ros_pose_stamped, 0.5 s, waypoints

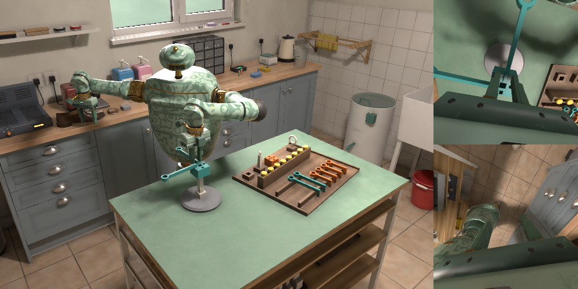R 336 -392 185, -2 0 -100, 1 -100 0, 60. L 536 251 185, 0 -1 -100, -82 57 0, 24. Base. Camera 1688 721 904, -84 -28 -47, -31 95 -1
right_pose: {position: {x: 0.3363, y: -0.3922, z: 0.1851}, orientation: {x: -1.000, y: -0.007, z: 0.009, w: 0.002}}
right_gripper: {position: 0.0599}
left_pose: {position: {x: 0.5363, y: 0.2514, z: 0.1851}, orientation: {x: 0.463, y: -0.886, z: 0.002, w: 0.002}}
left_gripper: {position: 0.0238}
base: {forward: 0.0000, left: 0.0000, turn_left: 0.000}

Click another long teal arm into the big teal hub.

right_pose: {position: {x: 0.3361, y: -0.3925, z: 0.1853}, orientation: {x: -1.000, y: -0.007, z: 0.009, w: 0.002}}
left_pose: {position: {x: 0.5145, y: 0.3246, z: 0.2028}, orientation: {x: 0.464, y: -0.886, z: -0.002, w: -0.002}}
base: {forward: -0.0001, left: 0.0002, turn_left: -0.001}
